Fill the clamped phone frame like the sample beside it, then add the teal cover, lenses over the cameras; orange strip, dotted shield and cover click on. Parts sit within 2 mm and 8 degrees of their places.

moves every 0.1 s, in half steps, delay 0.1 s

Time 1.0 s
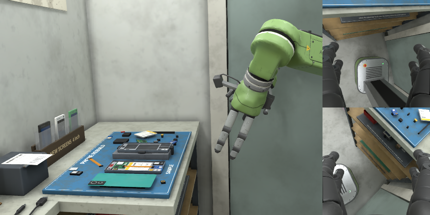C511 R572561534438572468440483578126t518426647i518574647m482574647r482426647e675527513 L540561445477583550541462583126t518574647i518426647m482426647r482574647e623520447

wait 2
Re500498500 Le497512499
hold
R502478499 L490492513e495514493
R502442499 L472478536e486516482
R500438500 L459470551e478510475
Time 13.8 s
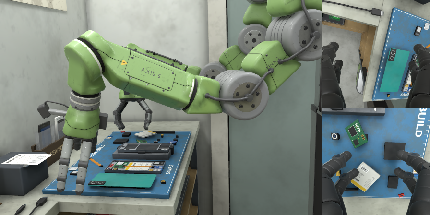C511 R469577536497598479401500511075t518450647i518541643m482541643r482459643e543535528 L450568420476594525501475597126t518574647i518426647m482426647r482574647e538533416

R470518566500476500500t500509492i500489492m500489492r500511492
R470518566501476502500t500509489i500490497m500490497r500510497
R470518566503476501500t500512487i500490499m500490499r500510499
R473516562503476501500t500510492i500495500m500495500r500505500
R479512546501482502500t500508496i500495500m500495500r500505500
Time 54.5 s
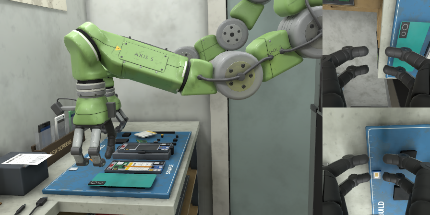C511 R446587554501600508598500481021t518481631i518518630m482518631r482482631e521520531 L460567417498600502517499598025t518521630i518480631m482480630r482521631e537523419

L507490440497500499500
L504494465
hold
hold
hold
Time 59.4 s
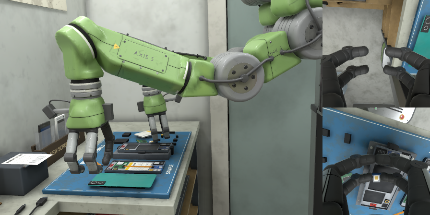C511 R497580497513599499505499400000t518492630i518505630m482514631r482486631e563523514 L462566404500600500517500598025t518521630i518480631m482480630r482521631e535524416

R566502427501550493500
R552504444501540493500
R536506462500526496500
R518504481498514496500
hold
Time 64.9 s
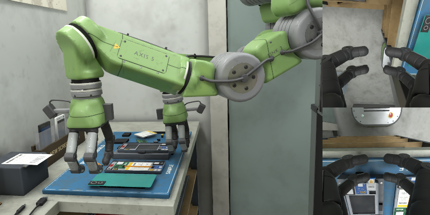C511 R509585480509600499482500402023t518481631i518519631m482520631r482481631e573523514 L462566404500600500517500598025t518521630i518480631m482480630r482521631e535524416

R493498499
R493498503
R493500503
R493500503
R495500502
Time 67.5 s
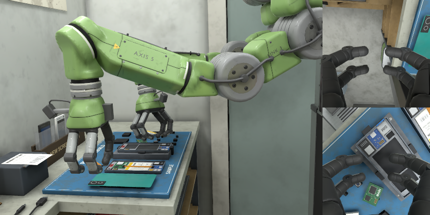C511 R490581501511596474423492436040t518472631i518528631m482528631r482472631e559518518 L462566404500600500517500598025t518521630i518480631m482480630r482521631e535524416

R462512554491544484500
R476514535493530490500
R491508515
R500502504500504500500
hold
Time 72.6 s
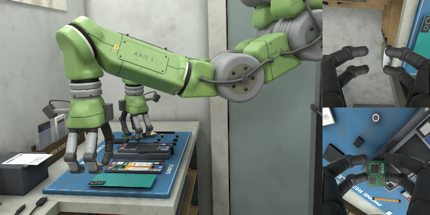C511 R474579506496599517558516420026t518479631i518521631m482523631r482477631e553525512 L462566404500600500517500598025t518521630i518480631m482480630r482521631e535524416

R493498488522432481500m500491496
R494498487523432479500
R494500487521434478500m500490495r500510495
R496504491515450480500
R498506496510468487500
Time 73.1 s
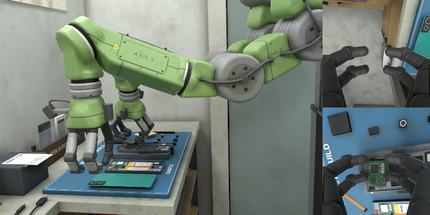C511 R472579503498594534595512472026t518479631i518521631m482523631r482477631e547525506 L462566404500600500517500598025t518521630i518480631m482480630r482521631e535524416

R502506499m500489495r500511495
R503502501500496500500
Rr500511494
R503498501500500500500m500488494r500512494
hold
Rm500487494
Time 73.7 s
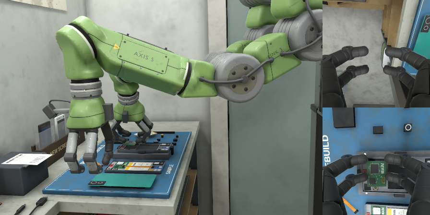C511 R472580503499593537598508482026t518479631i518521631m482523631r482477631e545526505 L462566404500600500517500598025t518521630i518480631m482480630r482521631e535524416

Rr500513494
R501502502504502498500
R502504504508504499500m500486493r500513493
R503506501r500514493
R503508501502500499500
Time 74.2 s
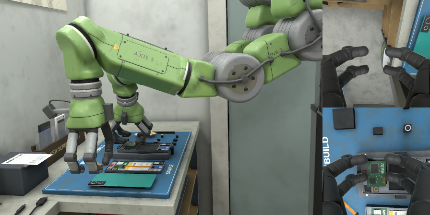C511 R471581503500592540598508481026t518479631i518521631m482523631r482477631e544525504 L462566404500600500517500598025t518521630i518480631m482480630r482521631e535524416

Rm500485493
R503502501r500515493
R503500501r500515492
Rm500484492
R504498505r500516492
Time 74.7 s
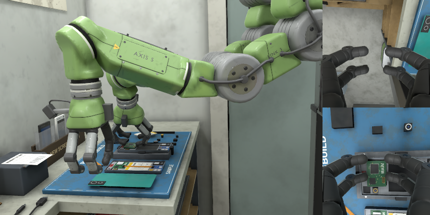C511 R472582503501591540598508481026t518479631i518521631m482523631r482477631e544526504 L462566404500600500517500598025t518521630i518480631m482480630r482521631e535524416

R506500504
R506500504m500483492
Rt500496500i500504500m500486492r500513492
Rt500492500i500508500m500491493r500508493
Rm500493493r500507493
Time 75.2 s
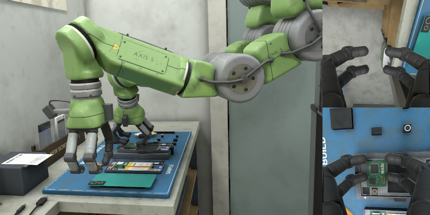C511 R472582503501592540598508481029t518477631i518522631m482523631r482477631e545526504 L462566404500600500517500598025t518521630i518480631m482480630r482521631e535524416

Rt500495500i500505500m500494494r500506494
Rm500495496r500506496
Rm500496497r500505497
Rm500497498r500504498
Rm500497499r500503499
Rm500498500r500501500
Rm500499500
Rm500500501r500499501
Rm500501501r500498501
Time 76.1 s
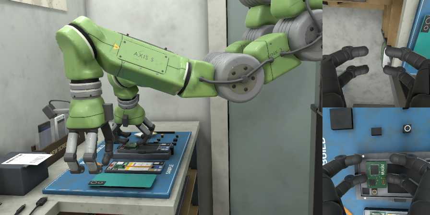C511 R472582503501591540598508481042t518471631i518529631m482524628r482476628e545526504 L462566404500600500517500598025t518521630i518480631m482480630r482521631e535524416

Rm500503502r500497502
Rm500504502r500496502
Rm500504502r500496502
R503498501m500503501
R503492501
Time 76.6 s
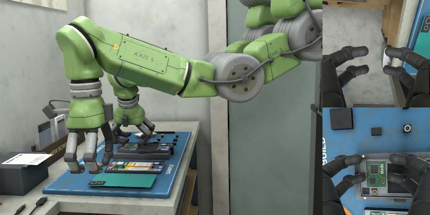C511 R472582503501591540598508481042t518471631i518529631m482527630r482473630e545526504 L462566404500600500517500598025t518521630i518480631m482480630r482521631e535524416

R503488503t500505500i500497500m500497500r500503500
R511486515t500510500i500492500m500491500r500509500
R520488531497500499500t500513500i500488500m500488500r500512500
R531492552493500499500i500488500m500489500r500512500
R543498573490500498500t500506500i500495500m500495500r500505500
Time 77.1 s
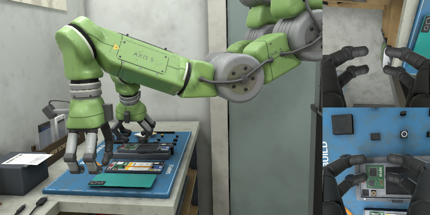C511 R474580506501592540598507481027t518480631i518522631m482521631r482478631e547526506 L461566404500600500517500598025t518521630i518480631m482480630r482521631e535524416

R551500580489500496500t500498500m500499500
R551498580490500498500t500497498i500494497m500493497r500506497
R548498579492500497500t500498500i500497500m500498500r500502500
R548502579492500497500t500501499i500498499m500498499r500502499
R548512579492500497500t500507497i500492496m500493496r500508496
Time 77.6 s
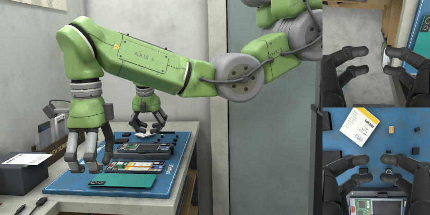C511 R485579524502595531598504481016t518482630i518514630m482514630r482486630e561529515 L462566404500600500517500598025t518521630i518480631m482480630r482521631e535524416

R546522576492500497500t500502501i500501501m500501501r500499501
R536524558495500498500t500503500i500496499m500497499r500503499
R526518539497500499500t500499502i500504503m500504503r500496503
R514508518t500500501
R506502504500500500500
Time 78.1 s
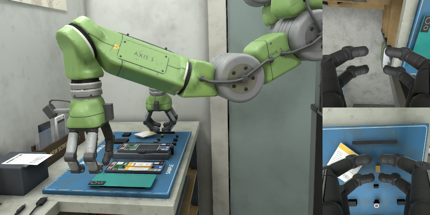C511 R496584543504597524598500481009t518486630i518511629m482511629r482489629e569532518 L462566404500600500517500598025t518521630i518480631m482480630r482521631e535524416

R502500499
Ri500501500r500499500
hold
R502502499
R503506501499502498500
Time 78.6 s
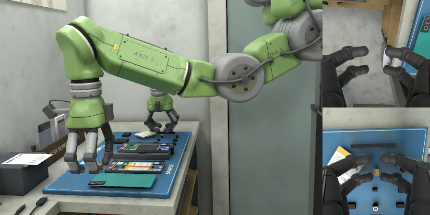C511 R496585544504597524598500481012t518486631i518514631m482513631r482486631e570532518 L462566404500600500517500598025t518521630i518480631m482480630r482521631e535524416

R503508501
R500508500
R500506500
R502506499
hold
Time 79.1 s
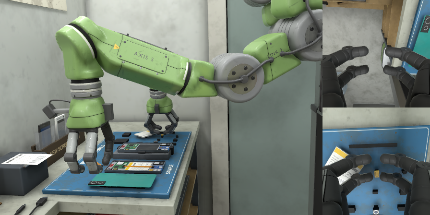C511 R496587544506597524598499480013t518486631i518514631m482514631r482486631e569533518 L462566404500600500517500598025t518521630i518480631m482480630r482521631e535524416

R503500501
hold
Rt500505500i500495500m500495500r500505500
hold
Rt500505500i500495500m500495500r500505500
Rt500504500i500495500m500495500r500505500
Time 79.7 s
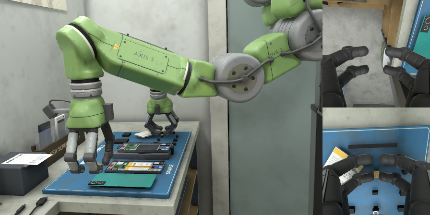C511 R496587544506597524598499480006t518489631i518511631m482511631r482489631e569533518 L462566404500600500517500598025t518521630i518480631m482480630r482521631e535524416

Rt500504500i500495500m500499500r500501500
Rt500504500r500500499
Rt500500499i500498499m500496498r500504498
Rt500500498i500497497m500495497r500505497
hold
Ri500498498
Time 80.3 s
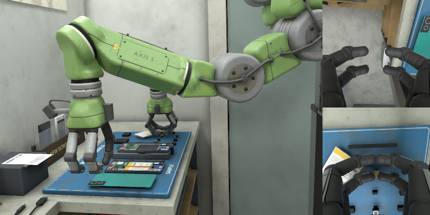C511 R496587544506597524598499480000t518493630i518506630m482509631r482490631e569533518 L462566404500600500517500598025t518521630i518480631m482480630r482521631e535524416

hold
R502496499
R502492499
R500482491
R500472476497500499500
R499470448495500498500
R498480420493500494500
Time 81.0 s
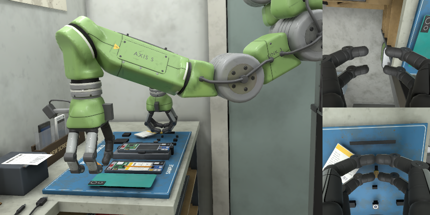C511 R496584541506597523598499480000t518493630i518506630m482509631r482490631e569531518 L462566404500600500517500598025t518521630i518480631m482480630r482521631e535524416

R496490401492498492500
R495496395492498492500
R496498397492500492500
R496500397492500492500
R496500397490500493500
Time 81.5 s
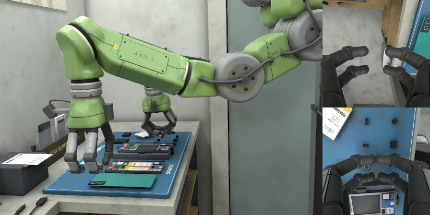C511 R495581517511598518598492481000t518493630i518506630m482509631r482490631e565526515 L462566404500600500517500598025t518521630i518480631m482480630r482521631e535524416

R495498395490500493500
R496498410491500495500
R499502437494500496500
R500504465
R501502487
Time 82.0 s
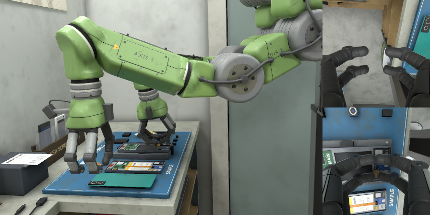C511 R494581494516598513597486482000t518493630i518506630m482509631r482490631e557522509 L462566404500600500517500598025t518521630i518480631m482480630r482521631e535524416

hold
hold
hold
hold
R503504501
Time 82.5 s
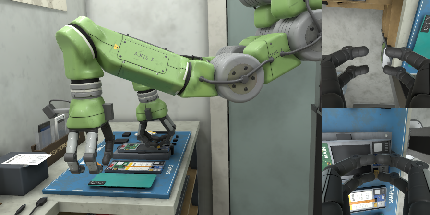C511 R494582491517598512597486482000t518493630i518506630m482509631r482490631e556522509 L462566404500600500517500598025t518521630i518480631m482480630r482521631e535524416

R503508501502502499500
R503508501
R502506499
hold
R503502501
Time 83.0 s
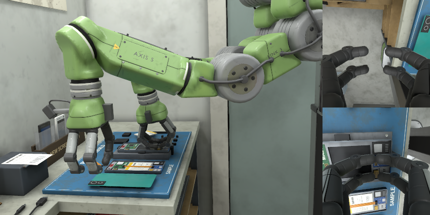C511 R494584491517598513597485481000t518493630i518506630m482509631r482490631e556522509 L462566404500600500517500598025t518521630i518480631m482480630r482521631e535524416

hold
hold
R500500504
R499500507
hold
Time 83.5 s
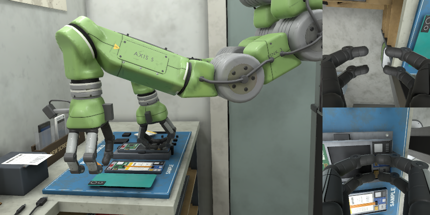C511 R494584491517598513597485481000t518493630i518506630m482510631r482490631e556523509 L462566404500600500517500598025t518521630i518480631m482480630r482521631e535524416

hold
Rt500499500i500501500m500497498r500502499
Rt500495500i500506500m500502498r500498499
Rt500493501i500508501m500505499r500495500
Ri500508501r500494500
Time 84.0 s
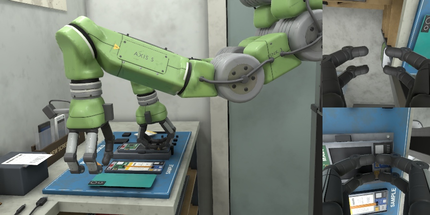C511 R494584491517598513597485481000t518492630i518507630m482510631r482490631e556523509 L462566404500600500517500598025t518521630i518480631m482480630r482521631e535524416

hold
Ri500502500r500498500
hold
hold
hold
R503494501
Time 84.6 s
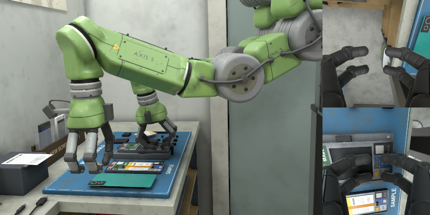C511 R494584491517598513597485481014t518485631i518515631m482515631r482485631e556523509 L462566404500600500517500598025t518521630i518480631m482480630r482521631e535524416

R502488504t500498500i500502500m500502500r500499500
R501484517503498501500
R499486538504498505500
R497490567506498508500
R495498589509496511500
